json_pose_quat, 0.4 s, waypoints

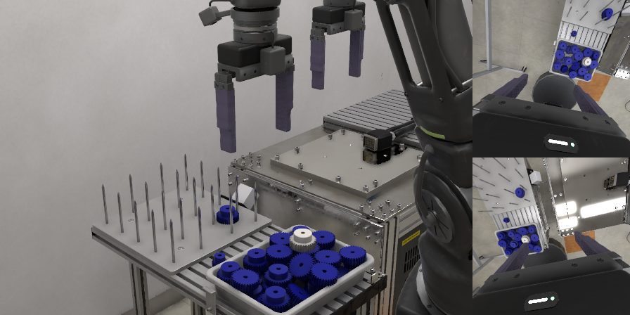R 561 -210 357, 0 0 -100, 0 -100 0, 110. L 436 154 368, 0 0 -100, 0 -100 0, 110. Camera -210 816 714, 67 -64 -39, -70 -72 -2
{"right": {"position": [0.561, -0.210, 0.357], "rotation": [0.000, -1.000, 0.000, 0.001], "gripper": 0.110}, "left": {"position": [0.436, 0.154, 0.368], "rotation": [0.000, -1.000, 0.000, 0.001], "gripper": 0.110}}

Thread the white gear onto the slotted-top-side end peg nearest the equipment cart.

{"right": {"position": [0.551, -0.182, 0.327], "rotation": [0.003, -1.000, -0.012, -0.023], "gripper": 0.068}, "left": {"position": [0.436, 0.153, 0.368]}}
